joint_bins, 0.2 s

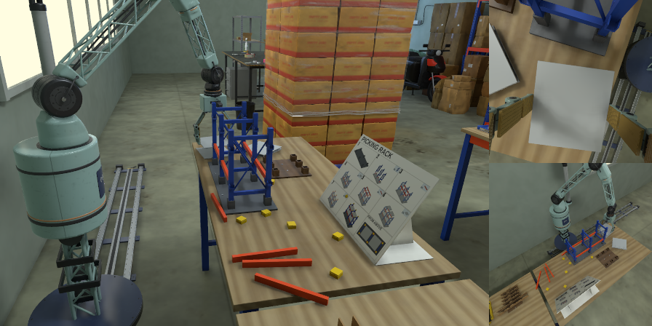R joints -24 44 113 0 22 111, 678 292 71, 1 0 -100, -100 -7 -1, 151. Torso joints 221. Base. Camera 294 -1469 658, 28 89 -37, 96 -29 1

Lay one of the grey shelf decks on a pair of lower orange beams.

129 116 124 128 145 133 203 128 128 128 128
